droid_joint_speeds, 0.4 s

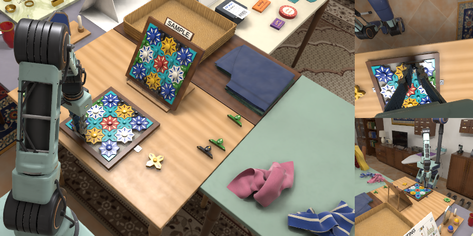R joints -33 31 9 120 -9 30 41, 347 272 65, 0 1 -100, -14 99 1, 12. Torso joints 347. Base. Camera -65 -393 1142, 50 33 -80, 65 -76 9

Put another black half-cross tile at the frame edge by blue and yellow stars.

[-0.03, 0.10, -0.03, -0.01, -0.02, -0.09, 0.02, 0.94, 0.000, 0.000, 0.000, 0.000]
